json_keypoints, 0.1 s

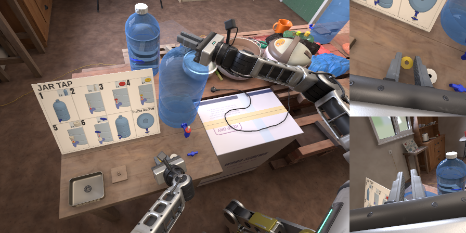R 690 -109 415, 95 32 -1, 32 -95 0, 14. L 517 108 60, 75 -17 -64, -23 -97 0, 24. Base. Camera 306 283 759, 39 -41 -82, -64 -76 8
{"right": {"points": [576.0, -146.6, 416.1, 684.5, -92.6, 415.3, 695.2, -124.6, 415.4]}, "left": {"points": [427.3, 128.4, 137.7, 511.8, 86.1, 60.4, 521.8, 129.2, 60.4]}, "base": [0.0, 0.0, 0.000]}

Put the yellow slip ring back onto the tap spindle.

{"right": {"points": [580.7, -146.4, 397.9, 689.2, -92.6, 395.5, 699.9, -125.0, 395.6]}, "left": {"points": [421.0, 95.2, 172.1, 507.9, 65.0, 94.4, 512.4, 84.5, 94.5]}, "base": [-0.1, 0.0, 0.000]}
